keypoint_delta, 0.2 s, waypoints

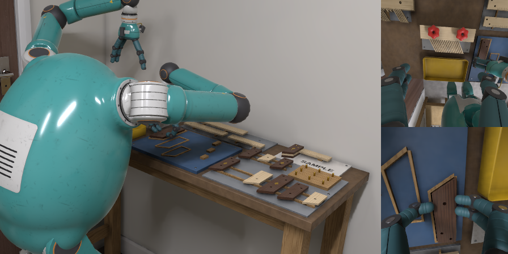R -67 631 1649, -8 100 5, -78 -9 62, 35, tips 0 -27 130, 12 26 131, -12 26 131. L -209 403 1790, 0 100 0, 79 0 -61, 126, tips 0 75 145, 12 -74 147, -12 -74 147. Base. Camera 640, 2 34 94, 100 -5 0

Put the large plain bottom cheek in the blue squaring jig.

R503501498488499510511501491t500508497i500493497m500493497 L500500500 B500500500
